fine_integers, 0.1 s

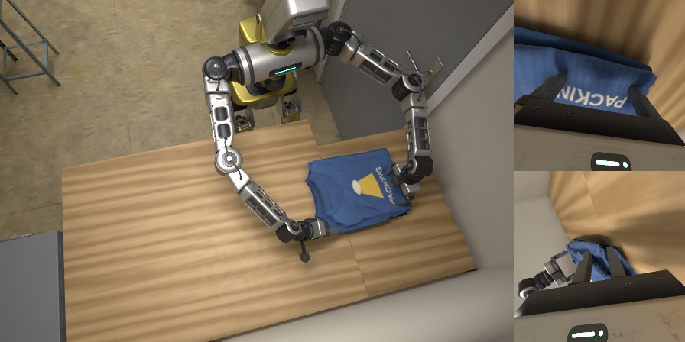R 633 -17 67, 19 79 -59, -15 -57 -81, 27. L 567 285 58, 1 0 -100, 99 -12 1, 110. Base. Camera 748 -375 1223, -34 16 -93, 36 93 3
63276,-1686,6694,-21852,2719,-1306,2746,56700,28531,5842,23437,20799,162,10976,0,0,0

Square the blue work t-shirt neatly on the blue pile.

63327,-1474,6326,-21948,2603,-1293,2746,56633,28352,5346,23572,20748,-39,11000,1,2,1
